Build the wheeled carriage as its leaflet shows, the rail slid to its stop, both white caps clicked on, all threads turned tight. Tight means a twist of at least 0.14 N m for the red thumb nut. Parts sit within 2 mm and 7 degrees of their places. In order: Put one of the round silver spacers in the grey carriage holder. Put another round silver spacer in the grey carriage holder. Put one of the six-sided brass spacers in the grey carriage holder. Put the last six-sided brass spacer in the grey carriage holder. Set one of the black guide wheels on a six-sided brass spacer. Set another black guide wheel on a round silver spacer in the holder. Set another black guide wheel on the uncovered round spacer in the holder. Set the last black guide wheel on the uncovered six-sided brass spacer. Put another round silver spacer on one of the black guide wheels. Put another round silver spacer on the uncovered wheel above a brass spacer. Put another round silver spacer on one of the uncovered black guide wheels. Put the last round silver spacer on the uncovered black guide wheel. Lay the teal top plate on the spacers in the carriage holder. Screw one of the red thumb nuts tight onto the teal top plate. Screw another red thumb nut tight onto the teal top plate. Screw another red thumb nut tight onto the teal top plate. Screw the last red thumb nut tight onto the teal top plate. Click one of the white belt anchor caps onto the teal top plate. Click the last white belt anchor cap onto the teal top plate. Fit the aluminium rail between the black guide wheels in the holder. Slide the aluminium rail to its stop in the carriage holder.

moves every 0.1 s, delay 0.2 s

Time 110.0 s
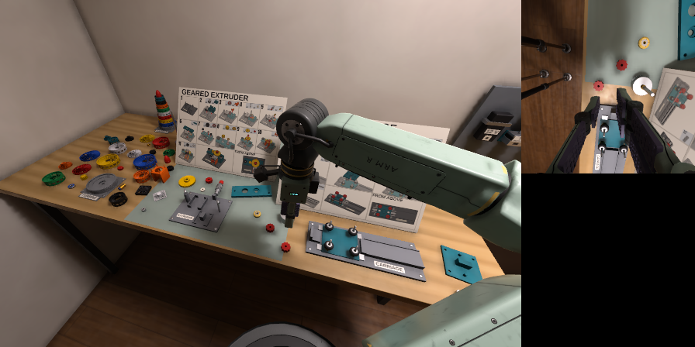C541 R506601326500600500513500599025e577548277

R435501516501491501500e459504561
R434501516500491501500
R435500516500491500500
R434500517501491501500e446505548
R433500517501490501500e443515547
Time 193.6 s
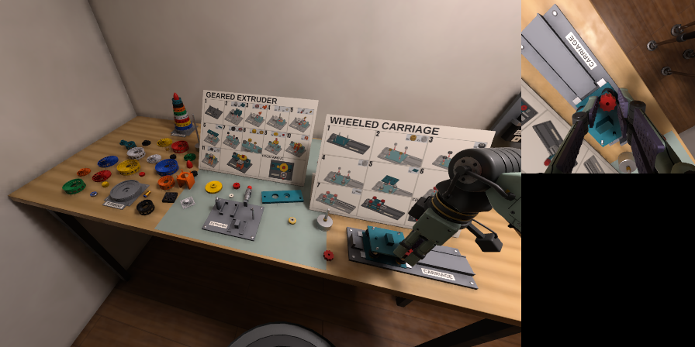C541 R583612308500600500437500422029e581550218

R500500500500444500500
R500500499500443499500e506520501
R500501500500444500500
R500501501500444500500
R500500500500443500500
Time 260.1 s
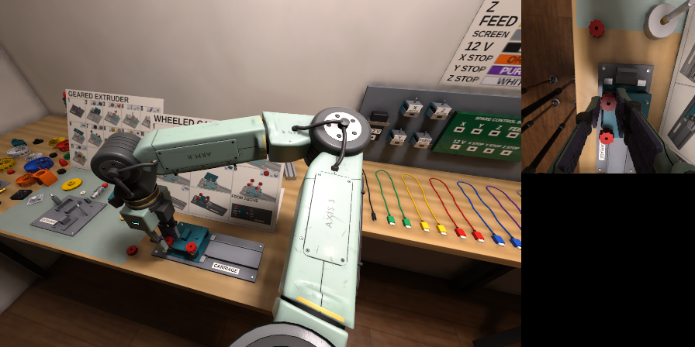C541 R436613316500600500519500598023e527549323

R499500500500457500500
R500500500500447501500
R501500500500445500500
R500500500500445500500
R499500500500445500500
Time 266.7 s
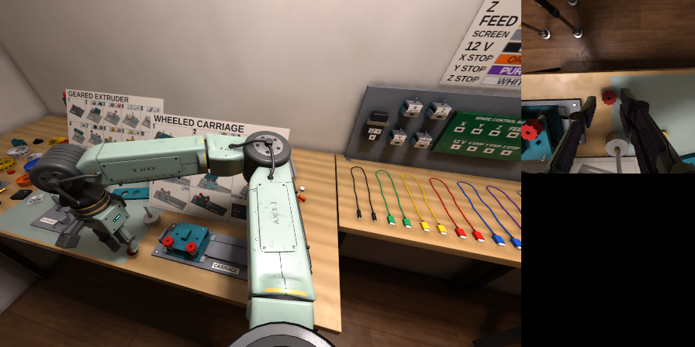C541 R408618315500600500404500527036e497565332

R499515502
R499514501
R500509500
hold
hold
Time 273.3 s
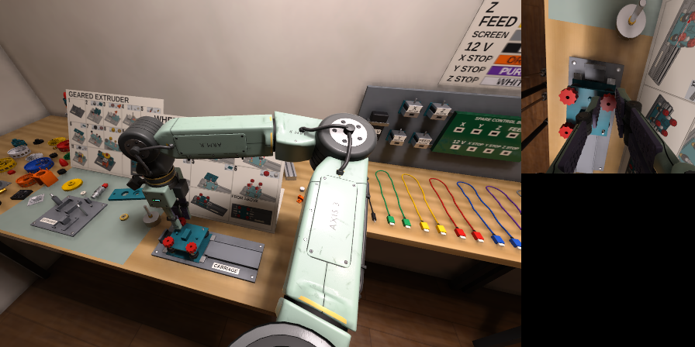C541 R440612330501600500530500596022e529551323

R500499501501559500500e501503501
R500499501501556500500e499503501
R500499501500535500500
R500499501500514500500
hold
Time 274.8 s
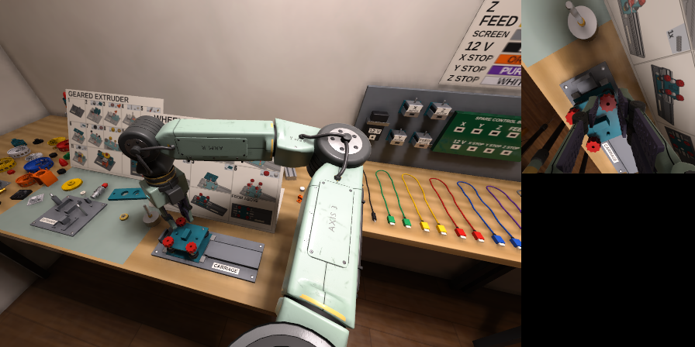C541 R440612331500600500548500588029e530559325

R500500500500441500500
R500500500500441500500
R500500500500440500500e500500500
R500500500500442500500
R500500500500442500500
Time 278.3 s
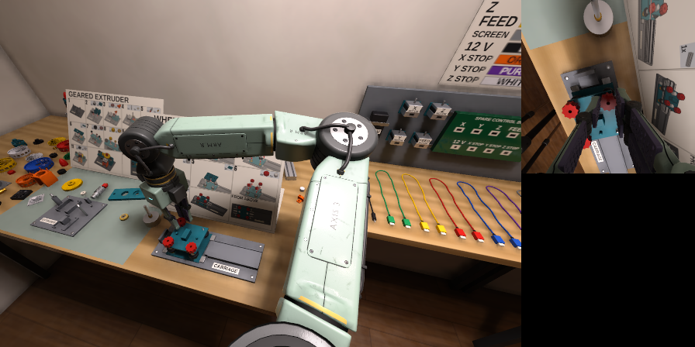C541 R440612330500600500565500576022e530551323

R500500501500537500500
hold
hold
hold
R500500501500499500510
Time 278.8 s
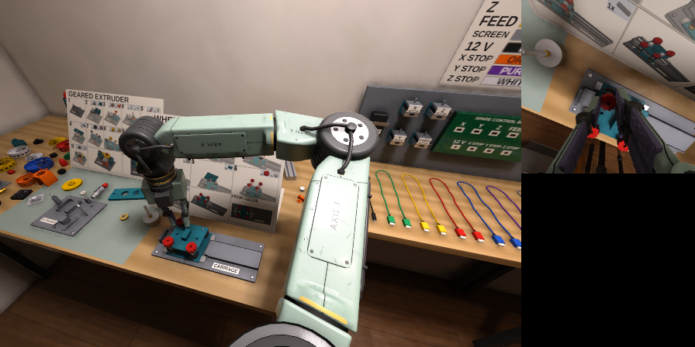C541 R440612330500600499597500523022e530550323

R500500501500494500507
R500500501500475500500
R500500500500455500500e499517506
R500500499500444500500
R500500500500441500500
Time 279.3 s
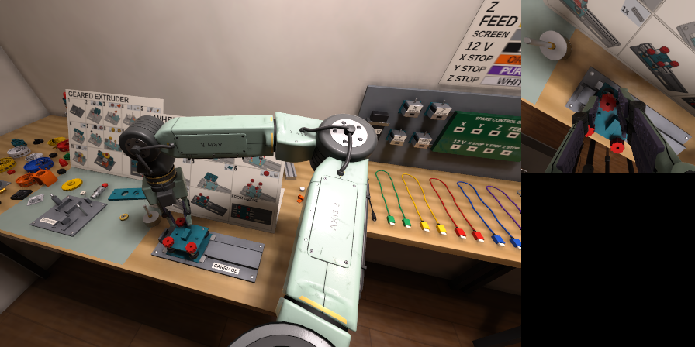C541 R440612331500600499585500552029e530553324

R500500500500441500500
R499500500500440500500
R500501500500441500500
R500500500500441501500
R500500500500441501500
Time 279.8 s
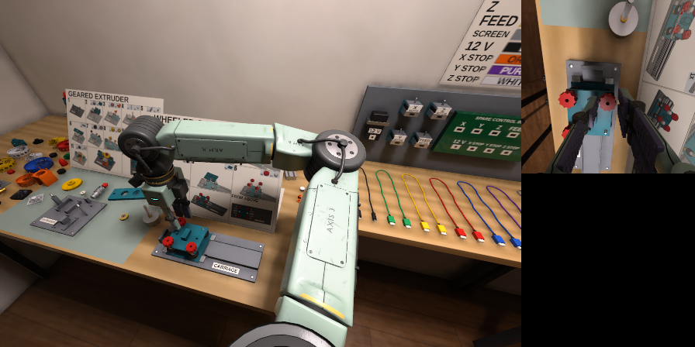C541 R440612331501600500498500600029e529562326

R500500500500441500500e499503501
R500500500500441500500e499498500
R500500500500442500500
R500500500500442500500e501496499
R500500500500441500500
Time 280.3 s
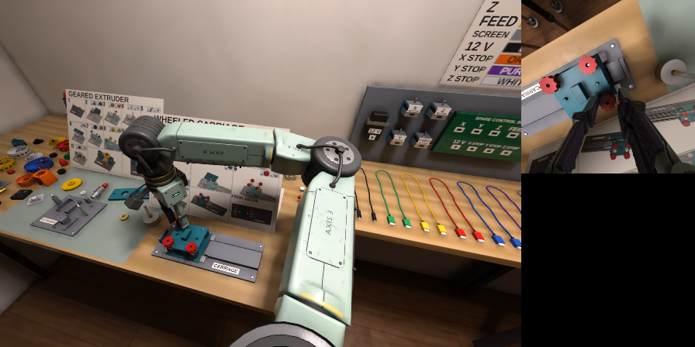C541 R440612331500600500412500548029e529566327

R500499500500442500500
R500501500500442500500e500501500
R500501500500441500500e501495499
R500500500500441500500
R500500500500441500500
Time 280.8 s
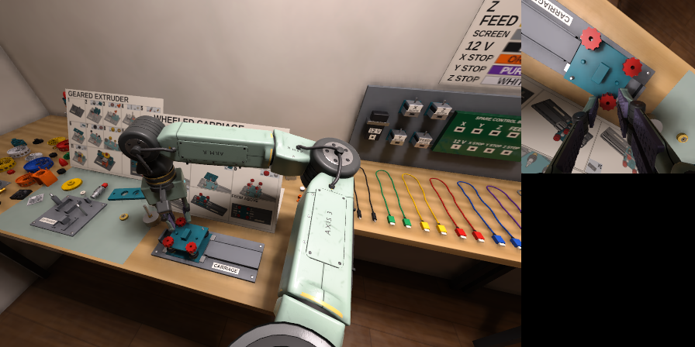C541 R440612331500600500414500448029e529564327

R500500501500446500489
R500500500500466500500
R500500499500492500500
R500500500500522500500
R500500500500545500500
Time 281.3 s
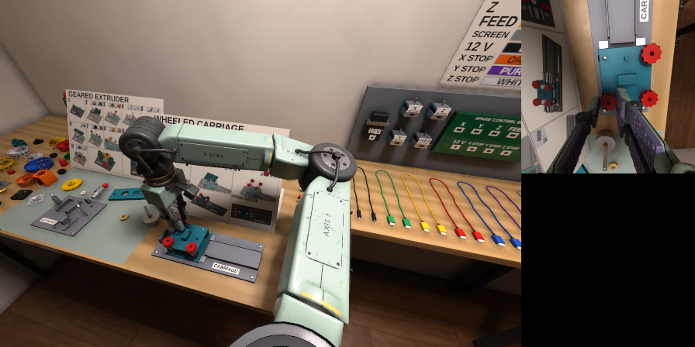C541 R440612331500600500468500405023e528569328

R500500500500557500495
R500500500500559500500
R500500500500559500500
R500500500500558500500
R500500500500559500500
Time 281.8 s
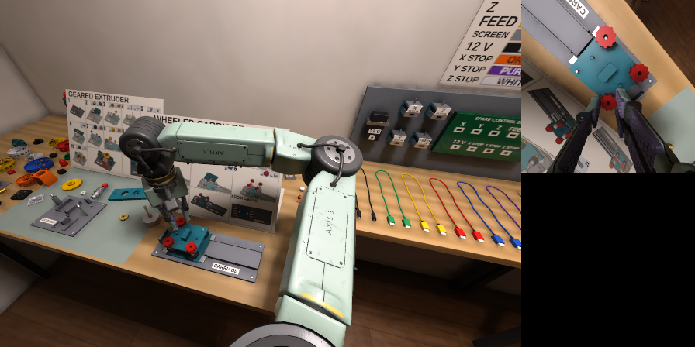C541 R440612331500600500405500468022e529562326

R499500500500559500500
R499500500500558500500
R499500500500559500500
R499500500500558500500
R499500500500559500500e499494498
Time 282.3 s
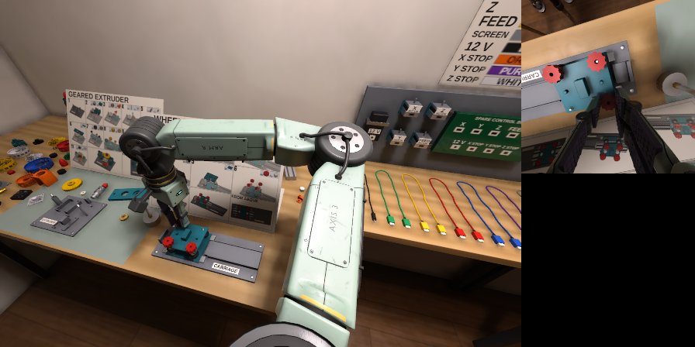C541 R440613330500600500425500566022e530554324

R499500501500560500500
R499500501500559500500e499499500
R499500501500559500500e499500500
R499500501500559499500e499499500
R499500501500558500500e499502501
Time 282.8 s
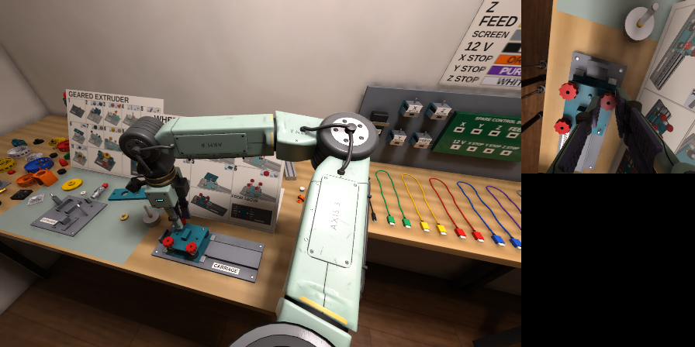C541 R440612330500600500519500598022e530551323

R499500501501560500500e499499500
R499500501501560500500e500503501
R500500501501555500500e499501500
R500499501500535500500
R500499501500515500500
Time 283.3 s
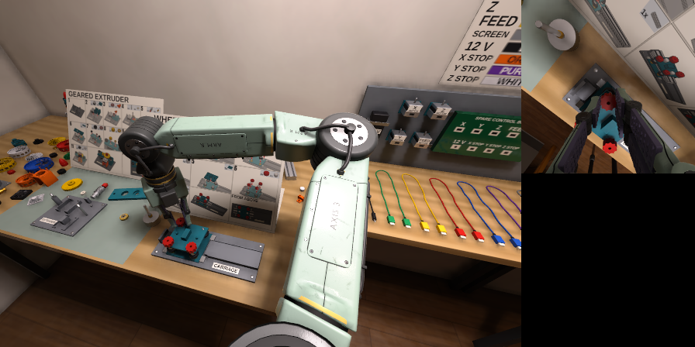C541 R440612330500600500594500535022e530551323

hold
hold
R500500501501499500510
R500500501501494500507
R500500501500475500500
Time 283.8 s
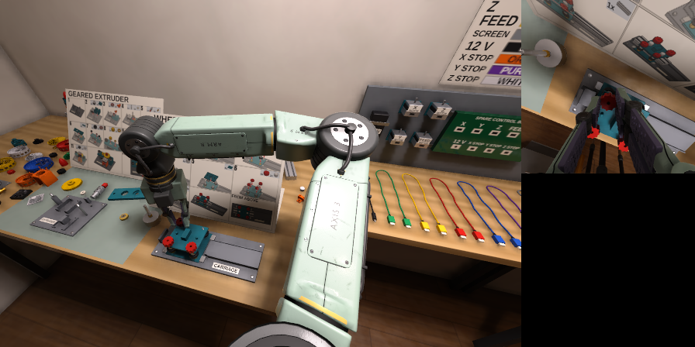C541 R440612330500600500597500523022e530550323

R500500500500454500500
R500500500500444500500
R500500500500441500500
R500500500500441500500
R500500500500441500500
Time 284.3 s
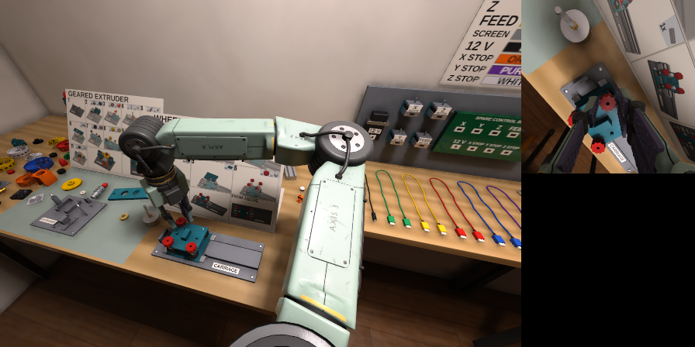C541 R440612331500600500557500582029e530557325

R500500500500442500500
R500501500500440500500e497518505
R500500500500442500500
R500500500500441500500e499503501
R500500500500441500500e501496499
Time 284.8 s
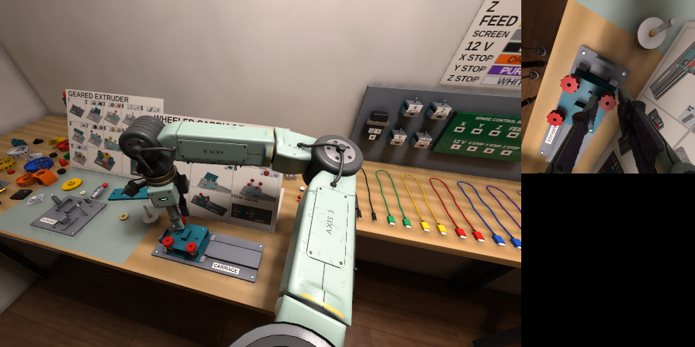C541 R440612331500600500457500590029e529566327

R500500500500441500500
R500500500500442500500e500500500
R500500500500440500500e501496499
R500500500500440500500
R500500500500441500500e500505501
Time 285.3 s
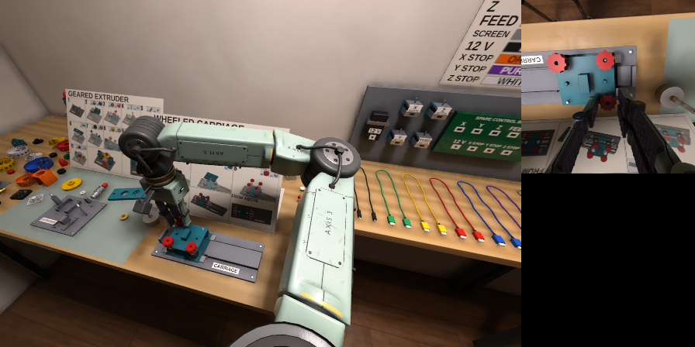C541 R440612331500600500400500509029e529564327

R500500500500441500500e502497499
R500500500500442500500
R500500500500440500500
R499501500499444500489
R500500500500466500500
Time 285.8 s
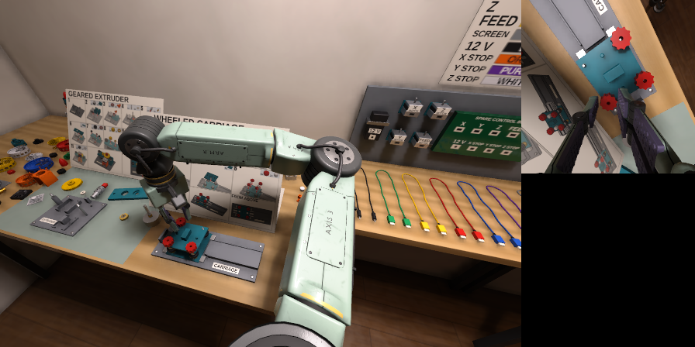C541 R440612331500600500443500418029e529566328

R500500500500492500500
R501500500500522500500
R500500500500545500500
R500500500500556500495
R500500500500559500500
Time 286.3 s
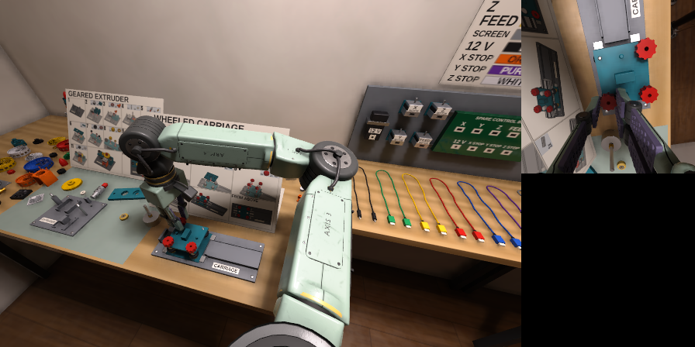C541 R440612331500600500442500418022e529566327

R500500500500560500500
R500500500500559499500
R500500500500558500500
R500500500500558500500
R499500500500559500500
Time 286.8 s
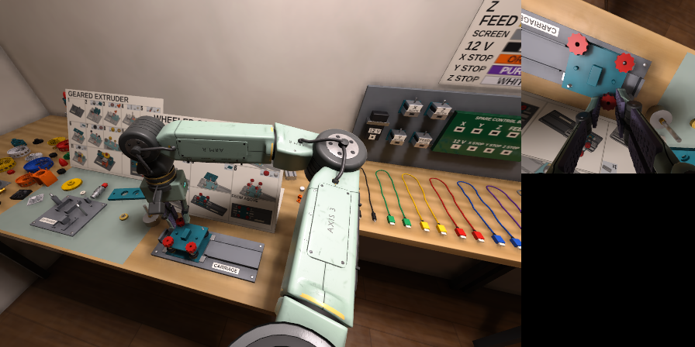C541 R440612331500600500400500509022e530558325

R499500500500560500500
R499500500500559500500
R499499500500559500500e499494498
R499499500500559500500
R499499501500560500500e499504502
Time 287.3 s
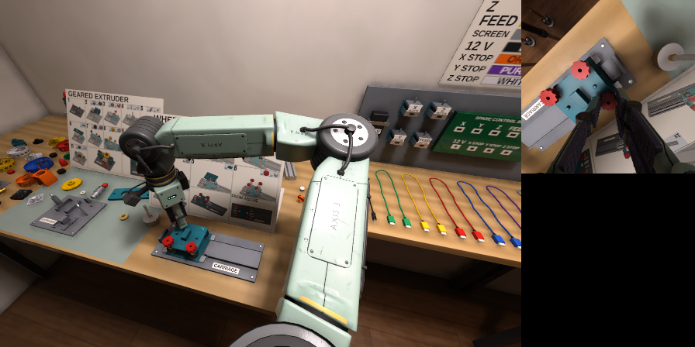C541 R440612330500600500457500590022e530551323

R499499501500559499500e499500501
R499499501500558500500e498504502
R499499501501559500500e500500500
R499499501501558500500
R499499501501560500500e500500500
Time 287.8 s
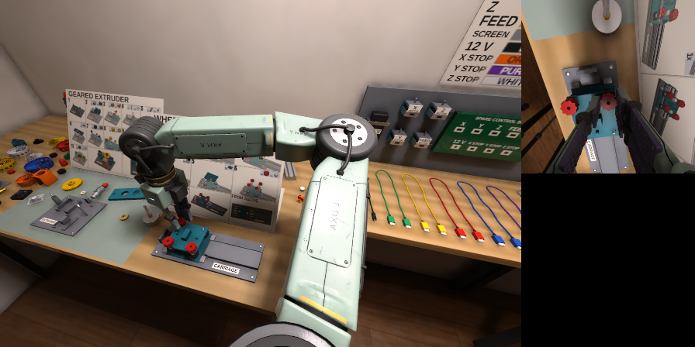C541 R440613330500600499556500583022e530551323

R500499501501555500500e500503501
R500499501500536500500
hold
hold
hold
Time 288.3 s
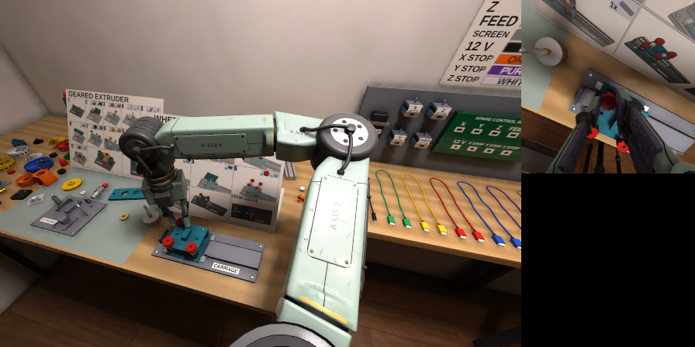C541 R440613330500600499597500523022e530551323

R500500501501499500510
R500500501501495500507
R500500500500475500500
R500500500500455500500
R500500500500444500500
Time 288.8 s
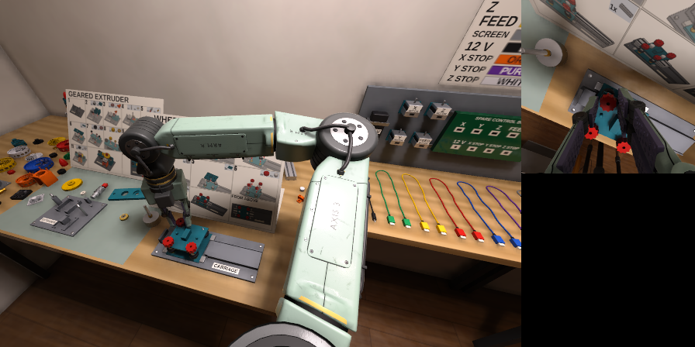C541 R440613331500600500593500536029e530552323

R500500500500441500500
R500500500500441500500
R500500500500441500500
R500500500500441500500
R500501500500441500500
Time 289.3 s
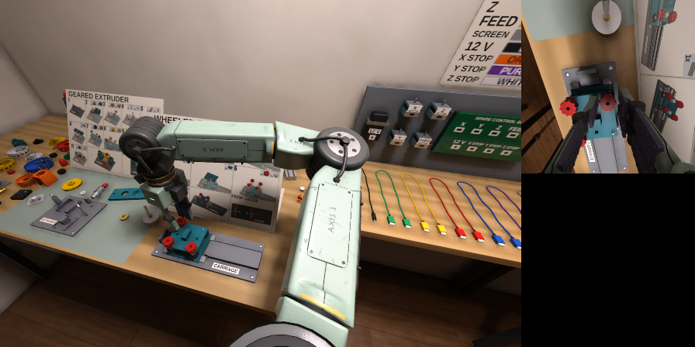C541 R440612331500600500518500598029e530560326

R500500500500441500500e496519505
R500500500500441500500e498507502
R500500500500442500500e501496499
R500500500500442500500
R500500500500441500500e499505501
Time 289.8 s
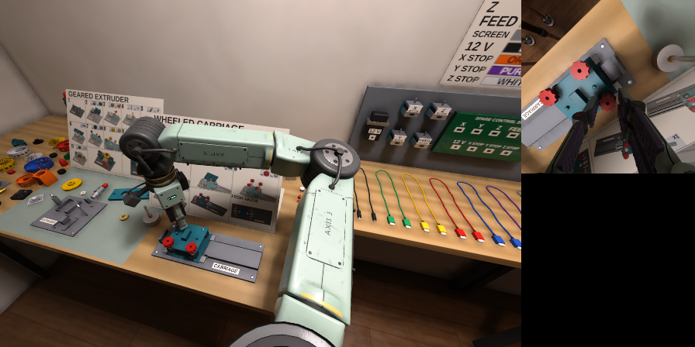C541 R440613331500600500424500565029e529565327

R500500500500441500500e501496499
R500500500500440500500
R500500500500442500500
R500501500500442500500e500500500
R500500500500441500500e500495499
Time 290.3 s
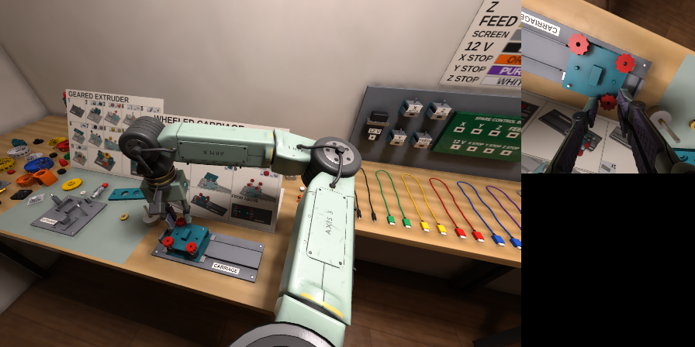C541 R440613331500600500406500467029e529567328

R500499500500440500500
R499500500500446500489
R500500501500465500500
R500500500500492500500
R500500500500522500500
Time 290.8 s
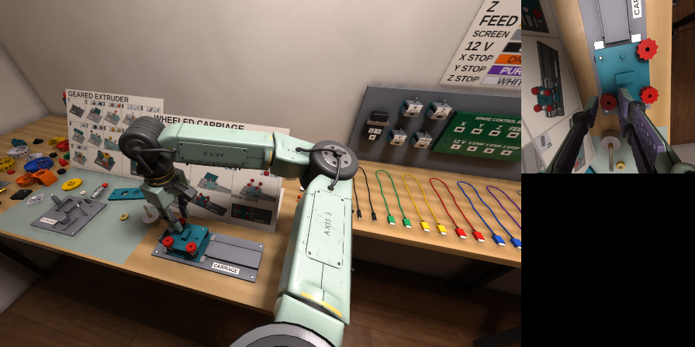C541 R440612331500600500468500405025e528568328

R500500500500545500500
R500500500500556500500
R500500500500559500495
R500500500500559500500
R500500500500559500500
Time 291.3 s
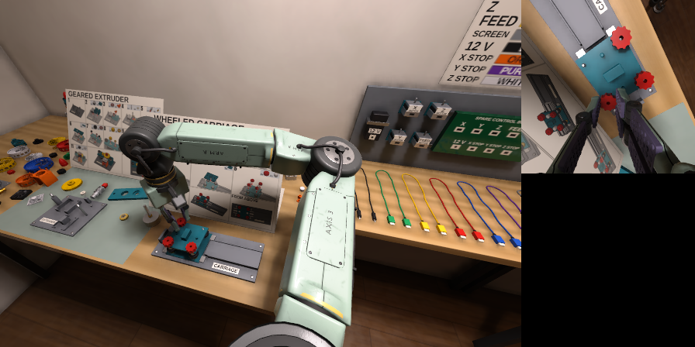C541 R440612331500600500414500449022e529563327

R500500500500558500500
R500500500500559500500
R500500500500559499500
R499500500500560499500
R499500500500560500500e499488496
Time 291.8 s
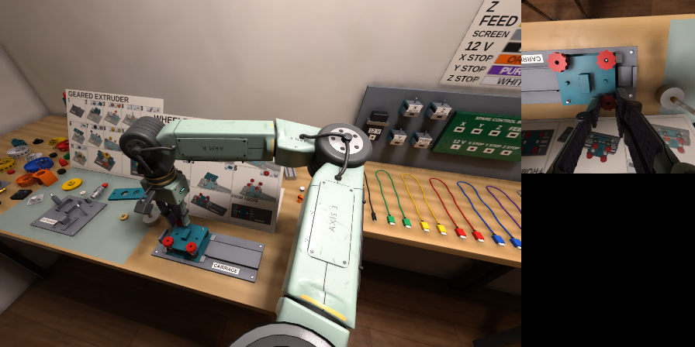C541 R440613331500600500412500548022e530554324

R499500500500560500500e500496499
R499500500500558500500
R499500500501559500500e500500500
R499500501501558500500e500501500
R499499501500560500500e500504501
